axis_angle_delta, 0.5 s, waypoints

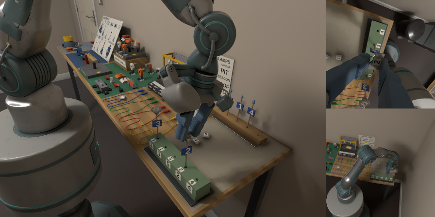R 410 -255 987, -21 6 -98, -94 -27 19, 24. Base. Camera 260 -640 1313, 22 83 -52, 96 -27 -2

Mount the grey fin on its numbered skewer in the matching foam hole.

position: 0.0 0.0 0.0; rotation: 0.47 0.88 -0.04 0.2; gripper: 3.7
base: 0.0 0.0 0.0
